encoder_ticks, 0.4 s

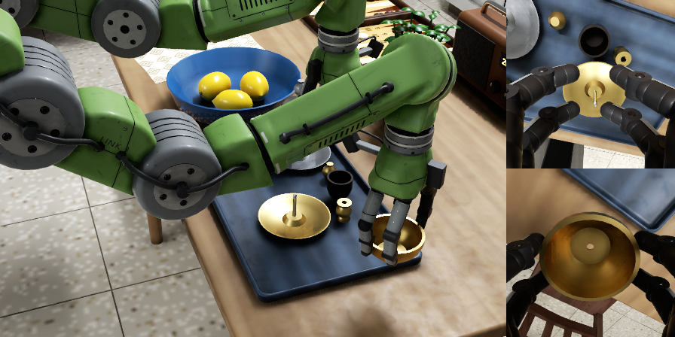R joints -8 30 10 68 127 138 92, 599 -126 120, 0 0 -100, 73 68 0, 71, tips 19 -44 147, 18 43 147, -18 43 147, -18 -44 147. L joints -12 11 51 44 128 136 -107, 574 99 153, 0 1 -100, 38 -92 -1, 24, tips 18 23 145, 18 -17 144, -18 -17 144, -18 17 144. Torso joints 737. Camera 267 -811 754, 16 80 -58, 98 -20 -1
1958,2385,2166,2825,3496,3622,3096,71,19,-44,147,18,43,147,-18,43,147,-18,-44,147,1917,2177,2629,2553,3509,3597,826,24,18,23,145,18,-17,144,-18,-17,144,-18,17,144,737

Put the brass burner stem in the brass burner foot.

1964,2385,2171,2822,3485,3633,3081,57,19,-42,147,18,37,147,-18,38,147,-18,-37,147,1859,2240,2451,2589,3603,3455,1141,33,18,25,147,18,-25,147,-18,-25,147,-18,25,147,737
